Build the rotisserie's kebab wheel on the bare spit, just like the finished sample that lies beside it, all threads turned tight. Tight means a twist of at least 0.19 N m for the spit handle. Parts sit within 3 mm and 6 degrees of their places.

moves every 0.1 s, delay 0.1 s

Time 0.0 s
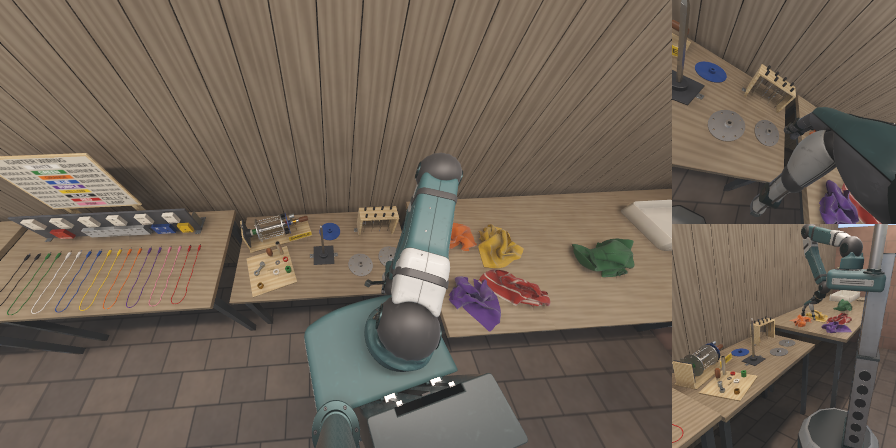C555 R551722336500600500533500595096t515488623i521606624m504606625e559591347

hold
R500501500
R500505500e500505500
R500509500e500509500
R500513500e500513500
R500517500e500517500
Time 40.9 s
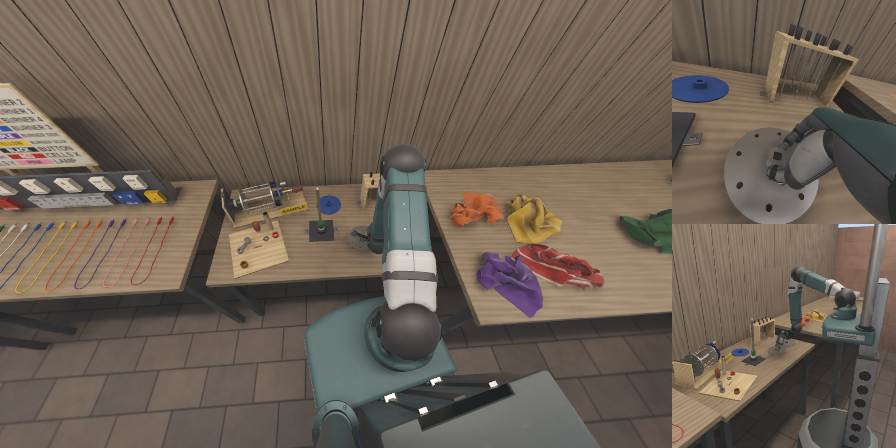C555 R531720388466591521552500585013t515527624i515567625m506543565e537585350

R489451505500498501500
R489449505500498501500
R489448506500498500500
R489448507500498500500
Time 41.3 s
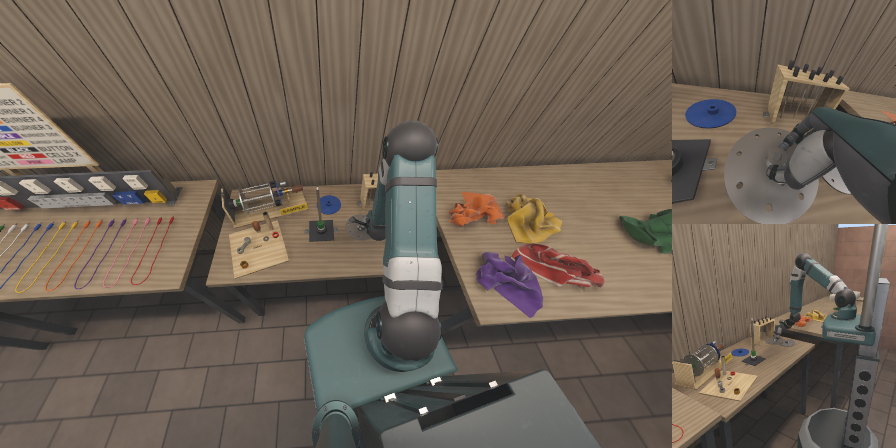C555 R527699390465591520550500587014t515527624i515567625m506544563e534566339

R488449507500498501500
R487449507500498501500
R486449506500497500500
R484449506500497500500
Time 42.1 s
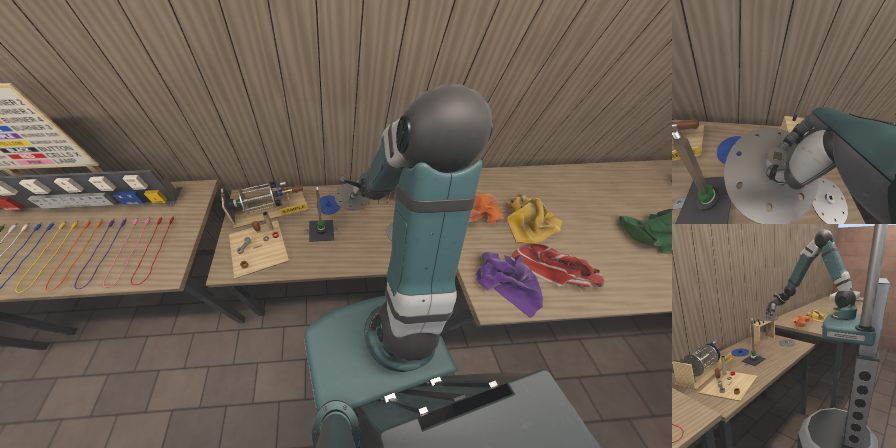C555 R514655396462591518542500591014t515527624i515567625m506544563e530538306

R459469507501492501500
R453481508500491501500
R450496508500491501500
R455508507500492501500
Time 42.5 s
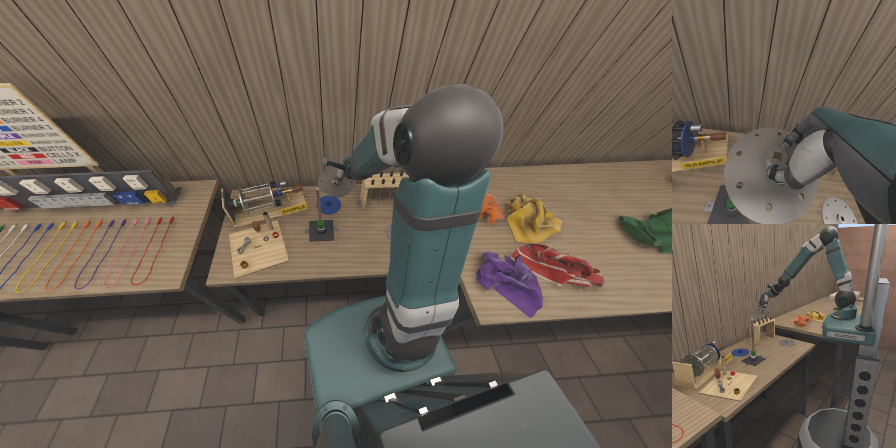C555 R498642399459590513531500595014t515527624i515567625m506544563e526536300

R464512506500494501500
R476510503500496501500
R489505501
hold
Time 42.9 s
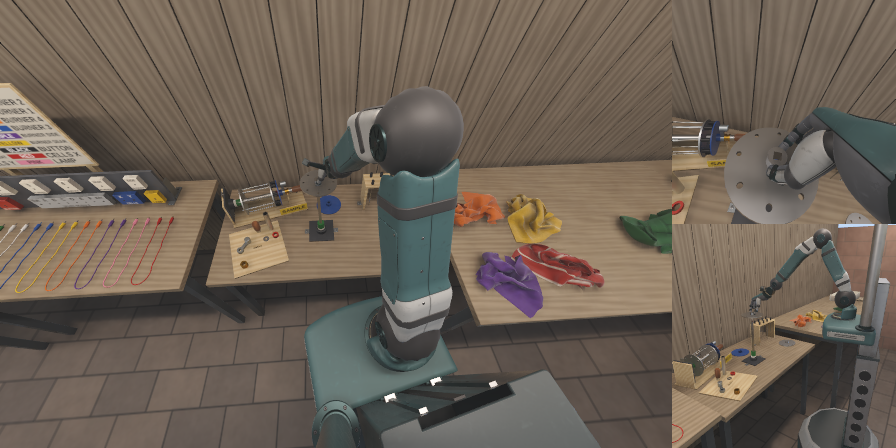C555 R483646401458590509522501598014t515527624i515567625m506544563e521539306

hold
R500507499501499500500
R500514499
R500517500
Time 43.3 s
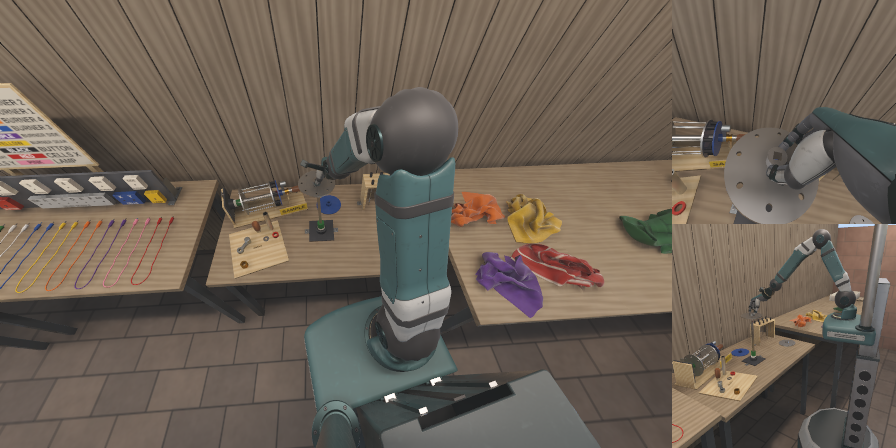C555 R482647401458590509521500598014t515527624i515567625m506544563e520540308

R500516501t500509498m500501500
R500516500
R501518500
R501525500
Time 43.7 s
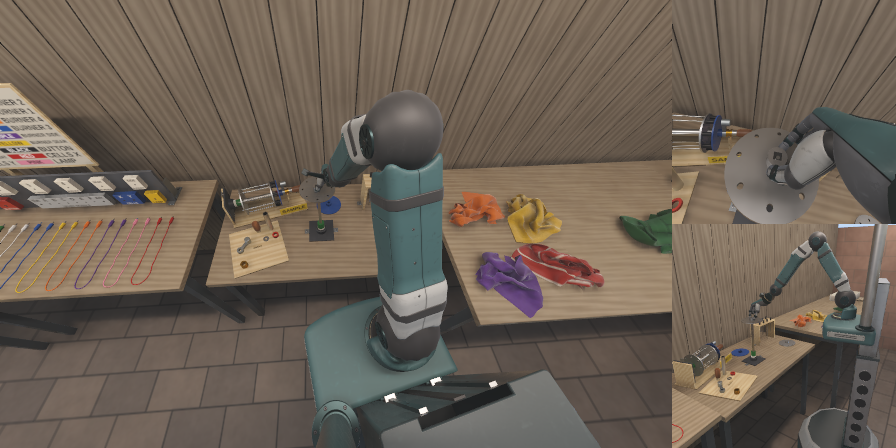C555 R482655401458590509521500598014t515527624i515567625m506545563e519543312

R500533500
R500541500
R500546500
R500549500
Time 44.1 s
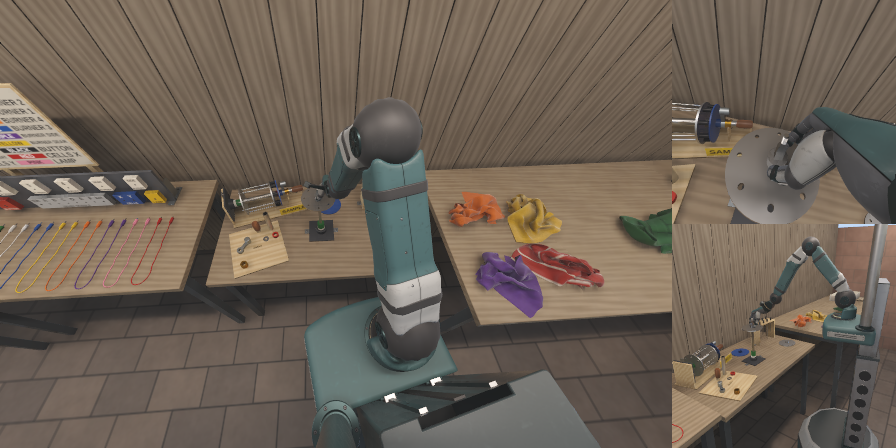C555 R482669401458590509521500598014t514527624i515567625m506545563e516550322

R500549500
R501549500
R501547500
R500542500
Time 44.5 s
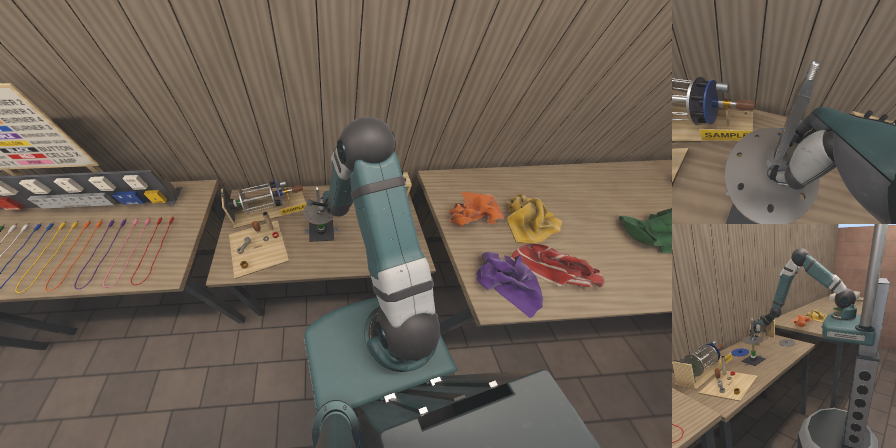C555 R482691401458590509521500598014t514527624i515567625m506545563e512564335

R500535500
R501525500
R501515500
R501507500
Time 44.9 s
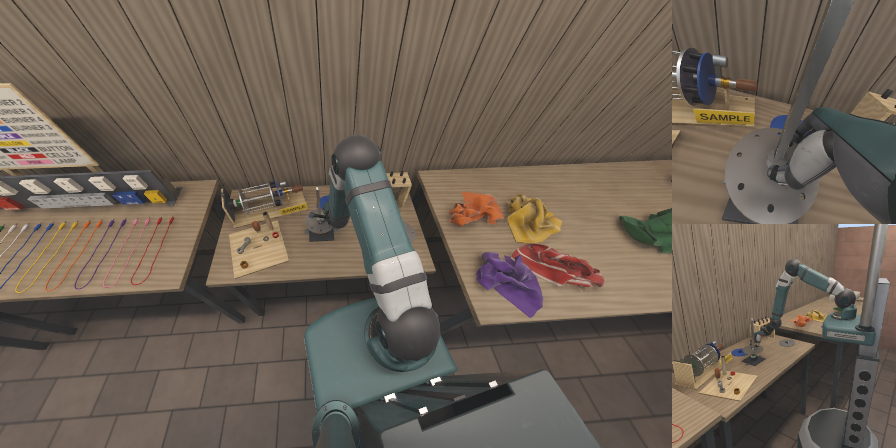C555 R482707401458590509521500598014t514527624i515567625m506545563e509577342

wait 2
R500500500t501507499i501493499
Rt500502500i500498500
Rt500499500i500501500
Rt500497500i500503500
Rt500495500i500505500
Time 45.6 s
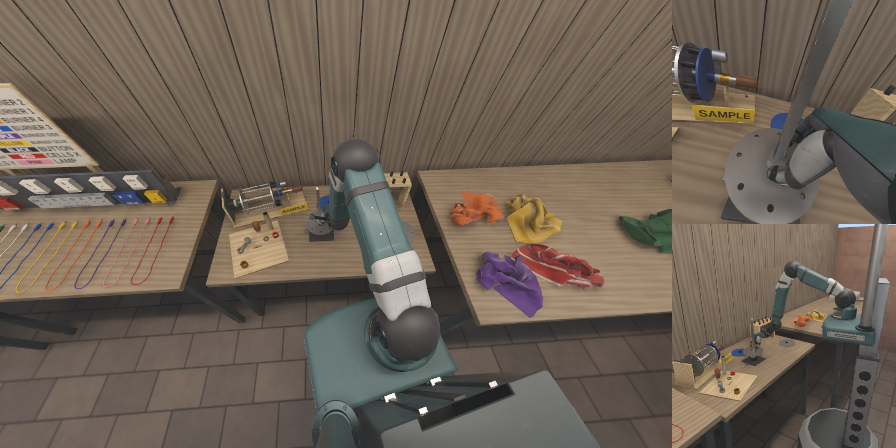C555 R482709401458590510521499598016t514526624i515568625m506545563e509579343

hold
Rm500499504
Rt501498500m500500506
Ri500501500m500500506
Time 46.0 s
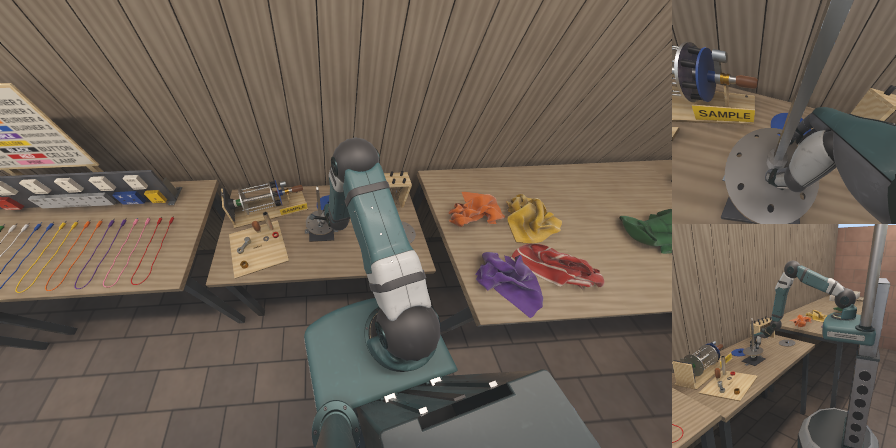C555 R482709401458590510521499598022t514521624i515573626m506545565e509579343

Rm500500506
Rm500499505
Rm500499504
hold
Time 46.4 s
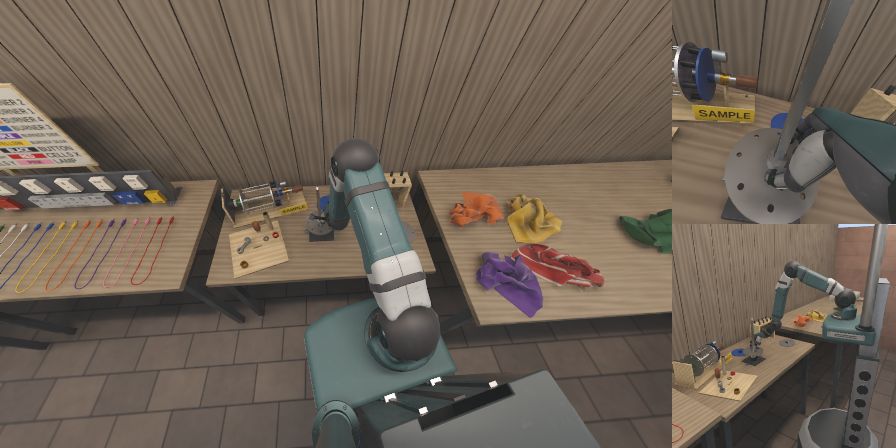C555 R482709401458590509521499598024t515520624i515574626m506544573e509579343

hold
R507492498500501500500
R514483494500502500500i500499500
R517481484500502500500
R515483472
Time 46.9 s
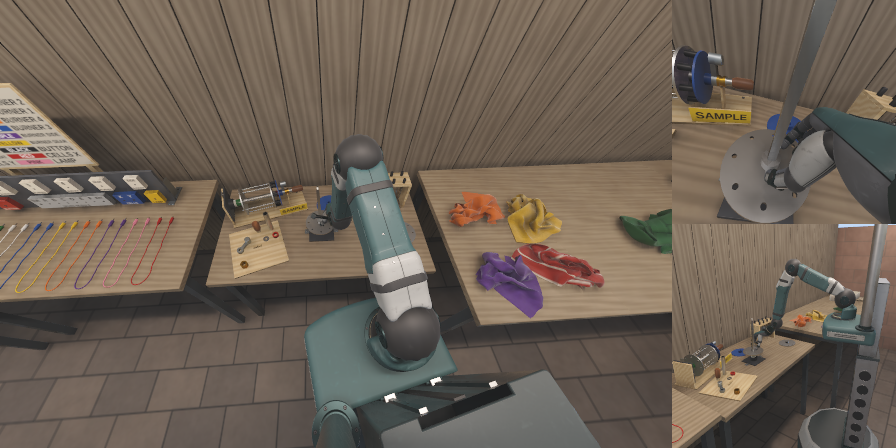C555 R485705400458590510522499597023t515520624i515574626m506544574e511575342

R504487463500499500500
R491492460500495500500
R474496466499492500500
R461499477499490500500
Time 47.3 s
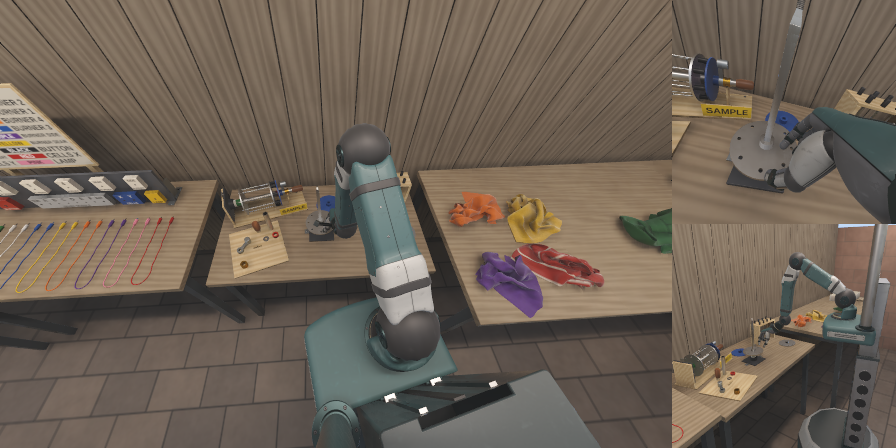C555 R487699386458590510520499598023t515520624i515573626m506544574e511567337

R453500490500489500500
R449501501500490500500
R449500511499492500500
R452500517499493500500
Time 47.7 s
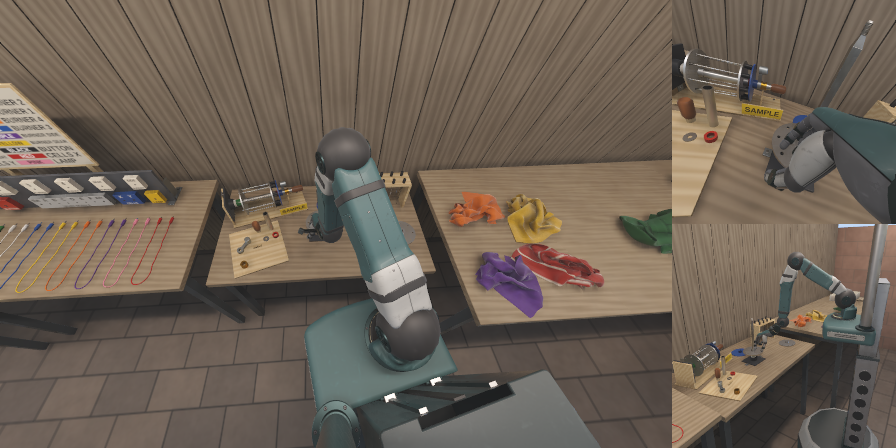C555 R468699380457590503505499600023t515520624i515573626m506544574e501567333

R455500523500495501500
R457500527501496501500
R461500531501497500500
R466500532500498500500
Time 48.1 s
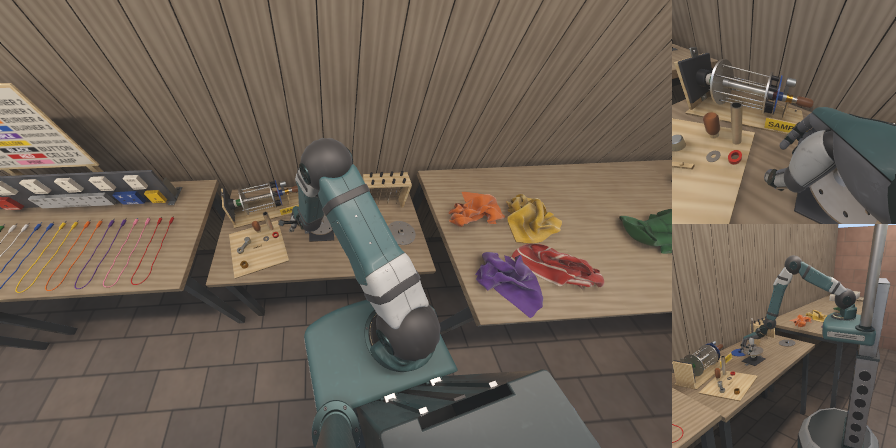C555 R448699390457590499496500600023t515520624i515573626m506544574e493573333

R473500528
R480499521
R490499512501500501500
hold
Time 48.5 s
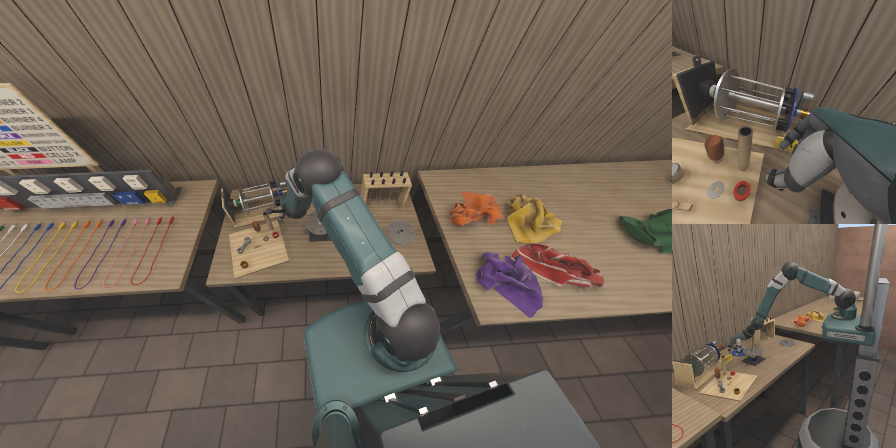C555 R435700402457590497494500600023t515520624i515573626m506544574e490580334

hold
R501500500500500500500
R500500500
hold
hold
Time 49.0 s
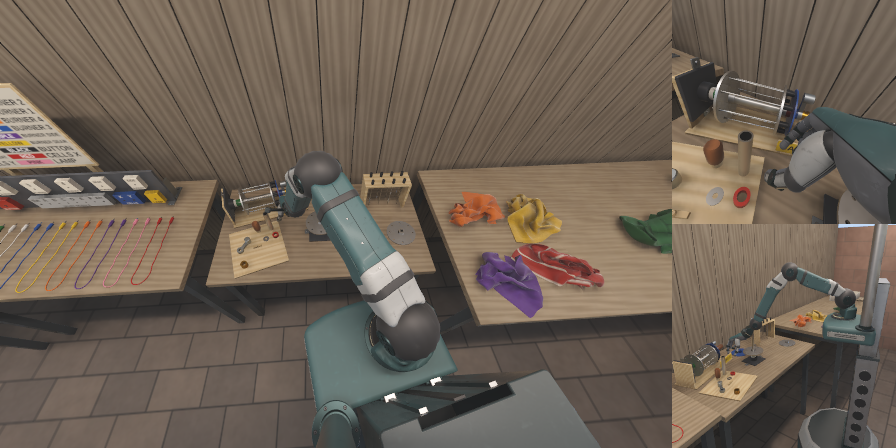C555 R435700403456590498494500600023t515520624i515573626m506544574e490580335

hold
R492502502500499500500
R484505503500498500500
R478509503500497500500
R475510503500497500500t500505500i500495500
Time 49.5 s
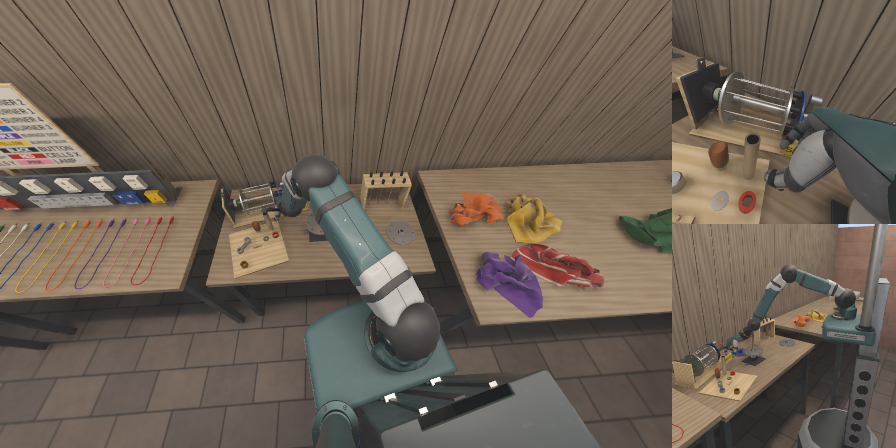C555 R430701404456590497492500600023t515520624i515573626m506544574e488583335

R478511502500497500500
R484511501500498500500t501500500i500498500
R489509499500498500500t501504499i501495499m500500499
R492507499t500499500i500499500m500500501
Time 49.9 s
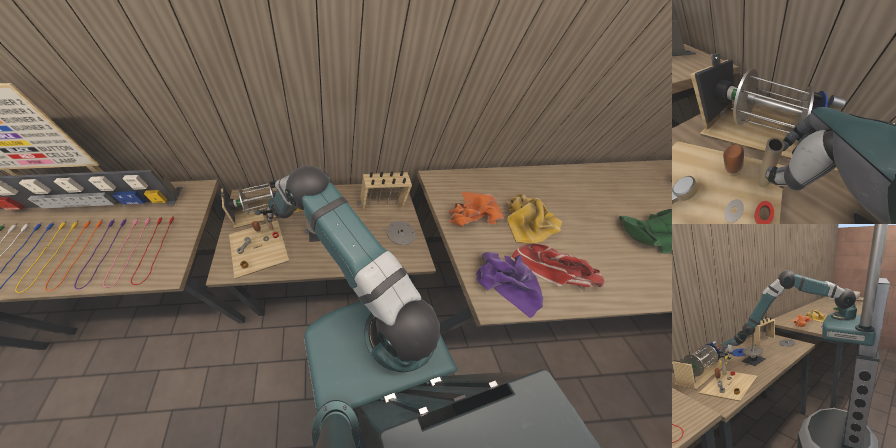C555 R422706404457590495488500599018t515523624i515569626m506544574e484590335

R496504499t500503500i500495499m499500500
Rt500506499i500493498m500500497
Rt500501500i500501500m500500501
Rt500503501i500499501m500500501
